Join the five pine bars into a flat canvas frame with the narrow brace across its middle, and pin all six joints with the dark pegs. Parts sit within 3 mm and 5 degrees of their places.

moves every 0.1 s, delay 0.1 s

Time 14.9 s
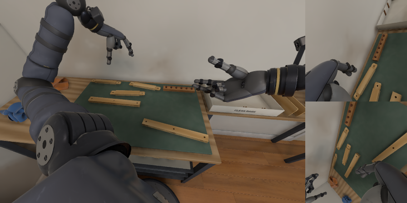C547 R538542321410481539496593536096t515488623i524605624m506606625r490540566l479539560e620550226 L464555370500600500430500429096t515512623i524395624m506394625r490460566l478461559e398562323

R534458504479516562500e506520480
R547464504479515561500e506519477
R556473503480515560500e505517477
R562487502479515559500
R566501501478515558500
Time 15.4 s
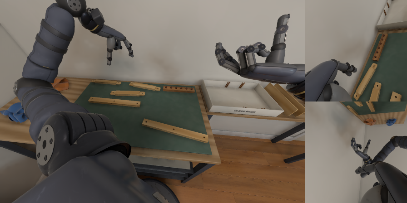C547 R560520324484438577413546519096t515488623i524605624m506606625r490540566l479539560e624559214 L464556370500600500430500429096t515512623i524395624m506394625r490460566l478461559e397562323

R566516499477516557500
R561530494477516555500e501514477
R554542489477516553500e500515478
R546551484477516550500
R537556479477516547500
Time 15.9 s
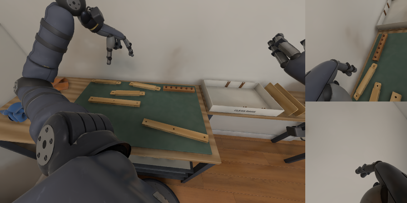C547 R597533323549498587419462545096t515488623i524605624m506606625r490540566l479539560e625565201 L464555370500600500430500429096t515512623i524395624m506394625r490460566l478461559e398562323

R527559474477517544500
R518558469477517540500
R510556465477516536500e498506482
R503552463478515532500e498506482
R498546462479514528500e498503484
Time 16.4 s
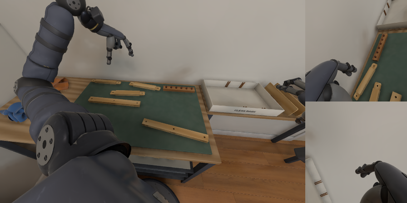C547 R610567307543571555480448583096t515488623i524605624m506606625r490540566l479539560e625569189 L464555370500600500430500429096t515512623i524395624m506394625r490460566l478461559e398562323

R495539462480513524500e498501487
R492534463481512521500e498501489
R491528466483510518500e498501489
R491522470485508514500e498500492
R492517475487507511500e499500494
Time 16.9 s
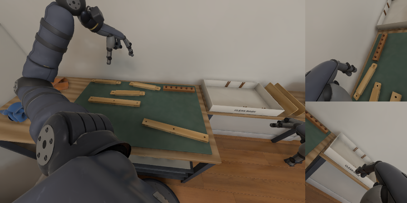C547 R606589285513598517519480596096t515488623i524605624m506606625r490540566l479539560e623570181 L464555370500600500430500429096t515512623i524395624m506394625r490460566l478461559e398562323

R493512480490505508500e499500496
R495508486493504505500
R497504492496502503500
hold
hold
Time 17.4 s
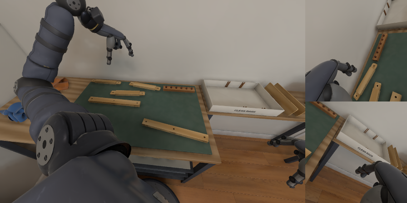C547 R602595275500600500529499596096t515488623i524605624m506606625r490540566l479539560e623570179 L464555370500600500430500429096t515512623i524395624m506394625r490460566l478461559e398562323

hold
R492503506t500503501i500494501m500497500 L499508503500497500500t500497501i500506501m500503500
R482507513t500511501i500485501m500488500 L497518508500494500500t500489501i500515501m500512500
R471511521t500512501i500486501 L495531513500491500500t500488501i500514501e496516490
R463514527t500512500i500489500m500488500 L494540517500488500500t500488500i500511500m500512500e494518487
